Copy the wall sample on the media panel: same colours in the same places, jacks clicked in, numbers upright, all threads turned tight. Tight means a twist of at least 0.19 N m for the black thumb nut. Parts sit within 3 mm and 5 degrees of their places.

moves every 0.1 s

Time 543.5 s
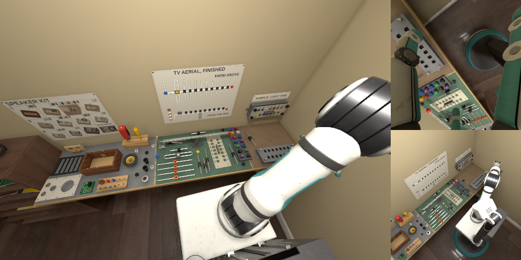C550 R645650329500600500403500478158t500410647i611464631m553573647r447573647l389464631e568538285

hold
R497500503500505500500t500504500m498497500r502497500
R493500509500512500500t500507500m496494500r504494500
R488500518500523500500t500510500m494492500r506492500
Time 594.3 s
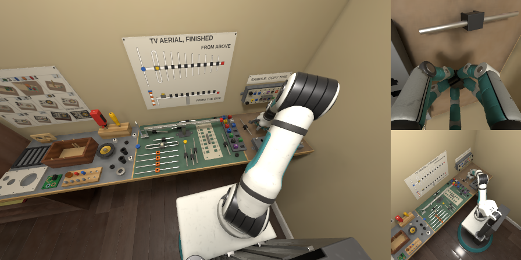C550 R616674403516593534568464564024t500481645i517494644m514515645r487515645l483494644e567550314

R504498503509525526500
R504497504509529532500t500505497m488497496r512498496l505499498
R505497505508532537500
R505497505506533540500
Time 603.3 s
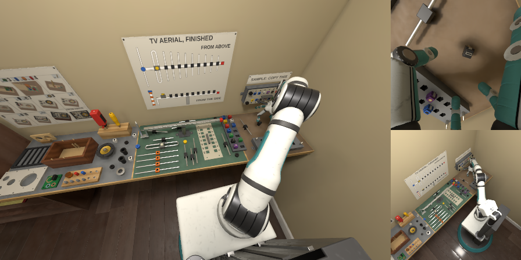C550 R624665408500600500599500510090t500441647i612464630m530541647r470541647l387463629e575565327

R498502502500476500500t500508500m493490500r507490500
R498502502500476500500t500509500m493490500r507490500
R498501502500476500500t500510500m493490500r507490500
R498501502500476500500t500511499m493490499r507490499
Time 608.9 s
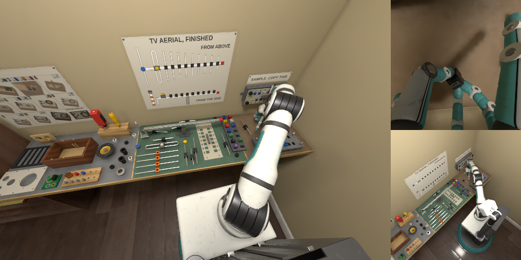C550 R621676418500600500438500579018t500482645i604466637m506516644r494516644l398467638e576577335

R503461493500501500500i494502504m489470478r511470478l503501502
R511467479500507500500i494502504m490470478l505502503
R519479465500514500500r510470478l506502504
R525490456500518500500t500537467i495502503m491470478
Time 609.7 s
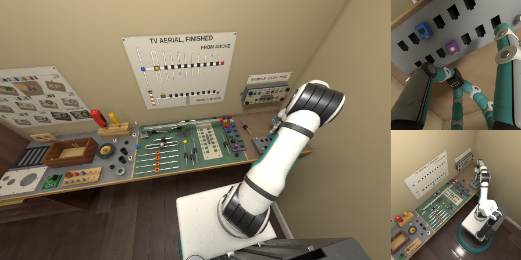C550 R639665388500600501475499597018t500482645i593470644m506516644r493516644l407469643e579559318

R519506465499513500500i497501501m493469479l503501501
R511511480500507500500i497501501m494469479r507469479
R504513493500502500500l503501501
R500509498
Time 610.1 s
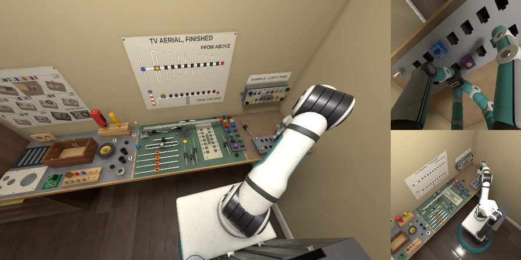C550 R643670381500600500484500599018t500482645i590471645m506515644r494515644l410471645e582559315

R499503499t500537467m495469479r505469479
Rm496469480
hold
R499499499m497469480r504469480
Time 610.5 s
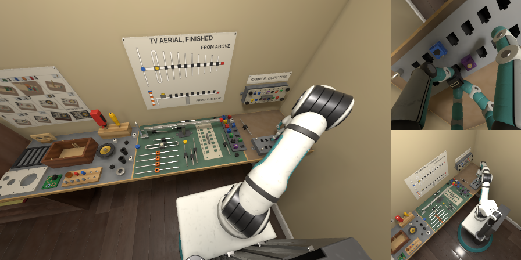C550 R643671381500600500484500599018t500481645i589471645m506515644r494515644l411471645e583559315

R498503500498500498500
R497506500496499497500t500538467m498468481r502469481
R497507499
R499507499
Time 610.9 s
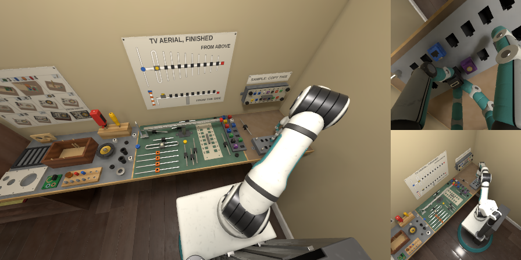C550 R643674381502600497483504598018t500481645i589471645m507515644r493515644l411471645e582560316

R499509498m499468480r501468480
R499512499
R499515499t500538466r500468481
R500516499
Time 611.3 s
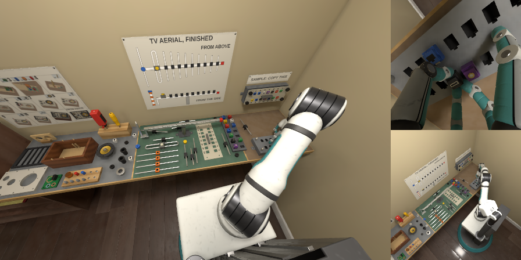C550 R643678381503600497483504598018t500481645i589471645m507514644r492514644l411471645e584563318

R499511498m500468481
Rt500538469m484473477r517473476
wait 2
R499505499
R499501499t500530479m488478484r512478484
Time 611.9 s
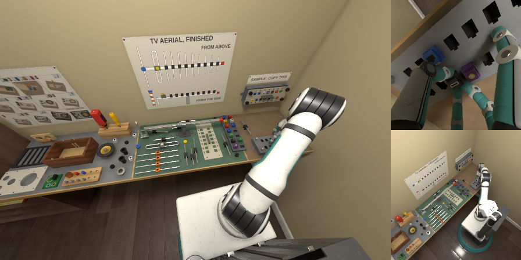C550 R643679381503600497483504598018t500481645i589471645m506515644r493515644l411471645e584563319

R499499499t500511494m496492495r505492495
Rt500499500m500500501r500500501
R499499498m501500500r500501500
R499498498m500501500r500501500
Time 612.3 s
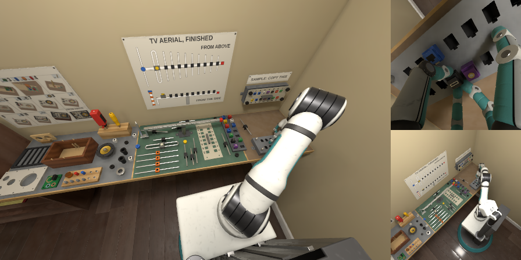C550 R643678381502600497483504598021t500479646i589471645m507516644r493516645l411471645e584563318

Rt500500499m501501499r500501499
R499497499t500499499m501501499r499501499
R499489499m502501499
R498481498500501500500t500499499r499501499
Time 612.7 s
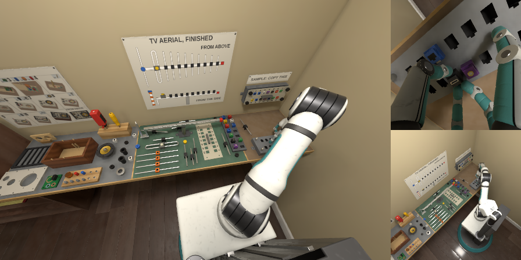C550 R643676381502600497483504598025t500477645i589471645m508518644r492518644l411471645e583562317

R489474496500506500500m501500500
R476473494501513500500t500499501i511496494m503502502r496502502l489497494
R462481492501522499500t500498502i516495491m505503503r495502503l487496492
R452493489501529499500t500498502i514495492r495502502l483495490
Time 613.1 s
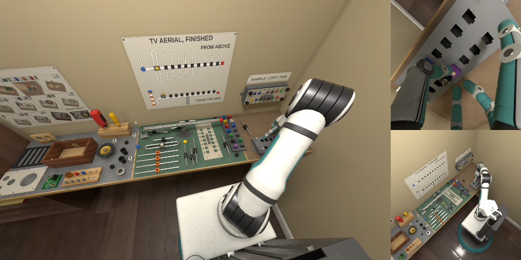C550 R631667378503600497508503600031t500476646i601467639m512520646r488519646l401468639e576553313

R447499489501531500500i512496491m504502501l486495490
R447500488501532500500i509497492r498501501l490496492
R447500488501532500500t500499500l495498495
R447500488501532501500i505498496
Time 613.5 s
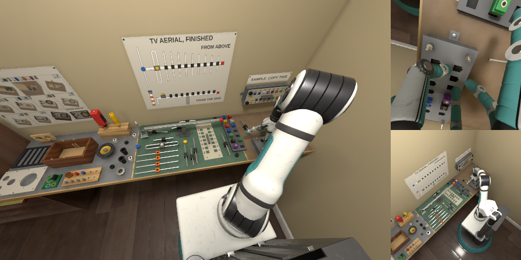C550 R608667374502600498553501585035t500474646i611464631m515521646r485521647l391464633e564544307

R448503488501531501500
R448506488501531501500
R448507489501532501500
R449506489501531501500
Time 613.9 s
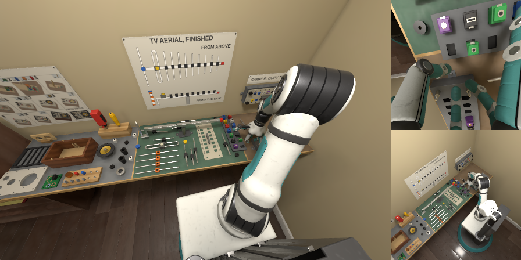C550 R585670369501600499586500551035t500474646i613463629m515521646r485521647l391464633e555539302

R451506489501529500500
R456506490501527500500
R467504492501521501500
R479502495500513501500
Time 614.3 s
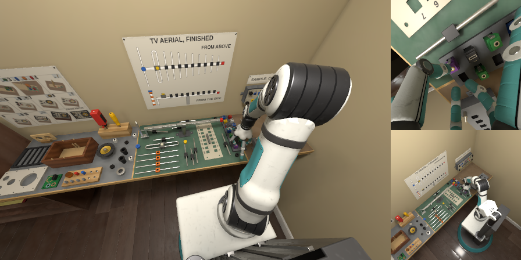C550 R568672366501600500598499518035t500474646i613463629m515521646r485521647l391464633e548537298

R490501497500506501500
R498500499500502501500
hold
hold
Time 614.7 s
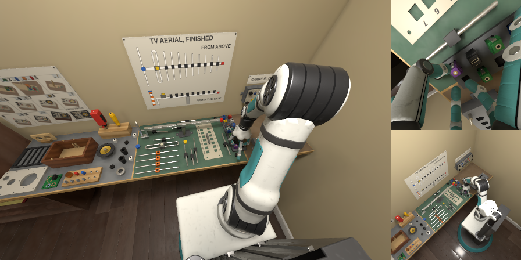C550 R567673366500600500599500515035t500474646i613463629m515521646r485521647l391464633e548537298

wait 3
R501500499
hold
hold
R500500500
hold
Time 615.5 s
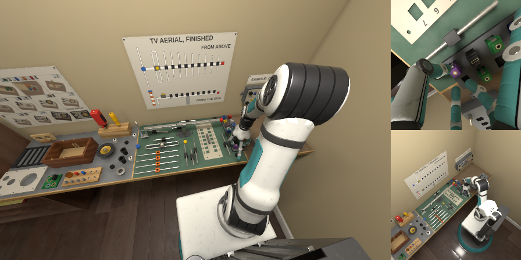C550 R567673366500600500599500515035t500474646i613463629m515521646r485521647l391464633e548537298

R500504499
R500511499
R500516499
R501517499
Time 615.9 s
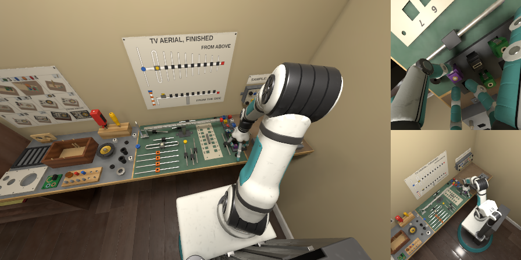C550 R567678366500600499599500515035t500474646i613463629m515521646r485521647l391464633e549538301

R501512499501499500500t500503500m499498500r502496499l496499496
R500505499t500507500m497495500r503495499
R500500499500500500500t500510500m495492500r503496500
Rt500505500m498496500r503497500
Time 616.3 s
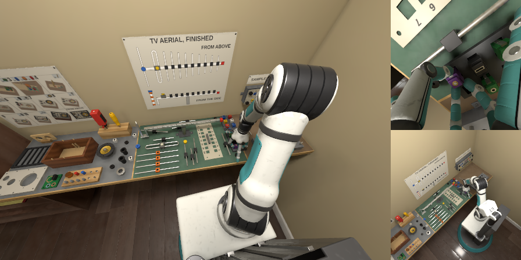C550 R567681366500600500599500516026t500480647i613463629m512517647r487518647l391465633e549539304

Rt500501500m500499500r500499500
Rt500516490i498501502m492489492r509488492l498499498
Rt500530478i496502504m484478482r516478482l501500500
R500500499t500537469i494502505m480472475r520472475l504501503
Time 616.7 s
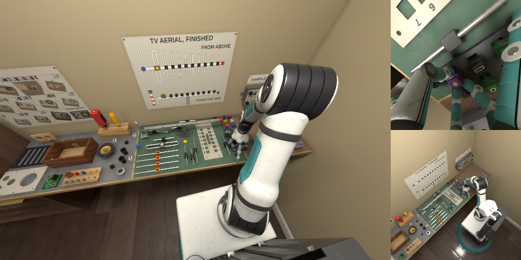C550 R567681366500600500599500516020t500482645i611464631m508517644r492517645l393465635e549539304

R500495499t500536469i494502505m481471475r518471475l505502504
R500486499t500536469i494502505m488471478r512470477l504501503
R503474499i494502505l502501501
R507463500500501500500i494502505m489470478r511469477
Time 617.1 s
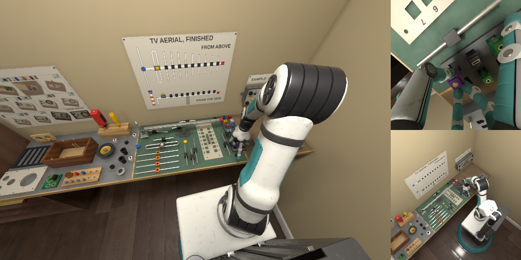C550 R567675365500600500599500516019t500483645i605466636m506517644r494517644l401468640e548537299

R519465500500510500500i494502504m490470478l499500499
R537478499500525500500i497501502
R551491499500534500500
R556497499500536500500i497501502m491469478r510469477
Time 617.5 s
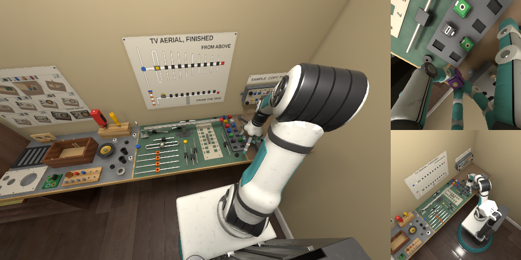C550 R584665366500600500597500478019t500482645i599468640m506516644r494516644l404469643e551536295

R556499500500536500500
R556500500500535500500t500536469m492469479r509468478l496499497
R556500499500535499500
R555500499500535499500m493469479r507468478
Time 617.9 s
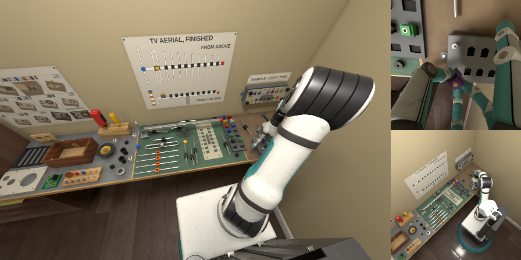C550 R609665366499600500572501431019t500482645i596469642m506516644r494516644l405469643e561540299

R555500499500535499500
R555499499500535499500
R552501499500533499500m494469479r506468478
R546504499500529499500
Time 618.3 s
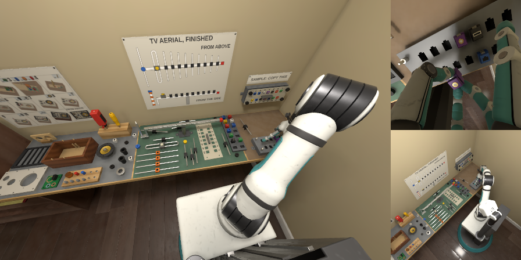C550 R632665365499600500529500404019t500482645i596469642m506516644r493516644l405469643e572546303

R533509499500521499500t500536468m495469480r505468478
R515514500500510499500
R502513500m496469480r504468479
hold
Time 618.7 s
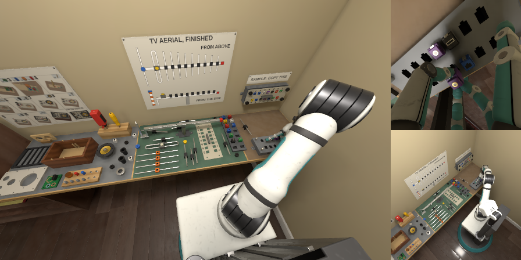C550 R638670365500600500515500401018t500482645i596469642m506515644r493515644l405469643e578551306

Rt500537468m497469481r503468479
hold
Rm498469481
R499499499
Rm499469482r502468480
R498499499
Rm500469482r501467480
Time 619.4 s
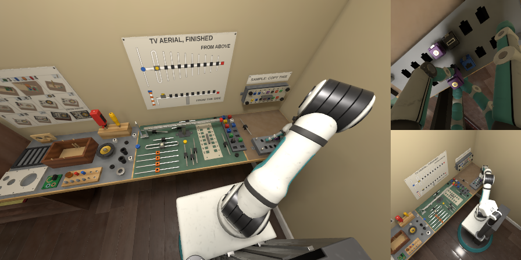C550 R638671365500600500516500401019t500482645i596469642m507515644r493515644l405469643e578550306

hold
Rm501469482r500467480
hold
Rm502468482r499467480
R500503499501499502500
R500507499501499503500t500538467m503468482r498467480
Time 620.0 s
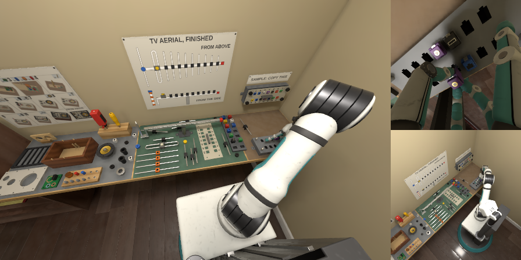C550 R638671366499600501516501401019t500481645i596469642m507515644r493515644l405469643e578551306

R500508499501500502500
R499508499
R499509499
R499512499
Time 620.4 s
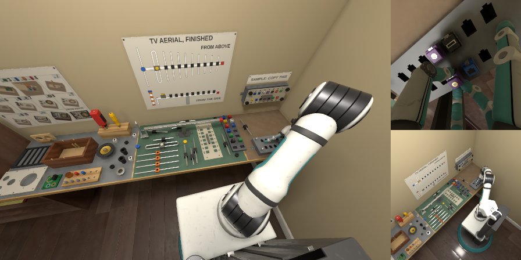C550 R638676366497600501516502401019t500481645i596469642m507515644r493515644l405469643e580552308

R499515499
R499516499
R499513499
Rt500536469m484473476r516473476
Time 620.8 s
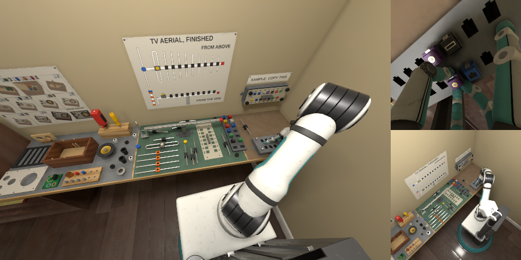C550 R638679366498600502516503401018t500482645i596469642m507515644r493515644l405469643e582554309

hold
hold
R499505499
R499501499t500529479m489478484r512478484l496499498
R499500499t500511495m496492496r504492496l499500499
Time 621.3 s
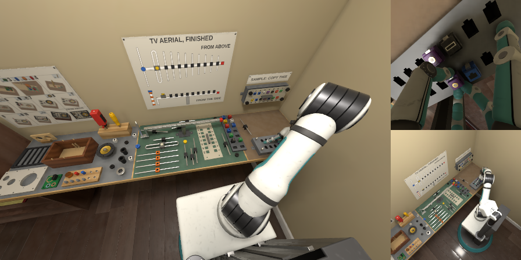C550 R638679366497600502516502401019t500482644i596469642m506516644r494516644l404469643e581554309

R499499499t500499500m500499500r500499500l501500500
Rm500500499r500500499l501500501
R500499499t500500499m500500499r500500499
Rt500500499m500500499r500500499
